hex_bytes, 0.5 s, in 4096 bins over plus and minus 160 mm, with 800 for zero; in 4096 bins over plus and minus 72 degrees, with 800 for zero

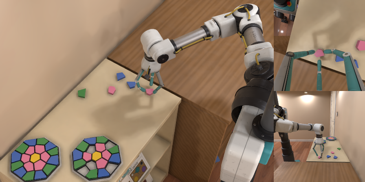R 71 1388 1123, 0 100 0, -73 0 69, 39, tips 0 -26 199, 23 13 199, -22 13 199. Base. Camera 1418, 1 78 62, 100 -1 0

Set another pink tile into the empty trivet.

81D8048A27F8800807C858008008007F37F9800800800800800800800
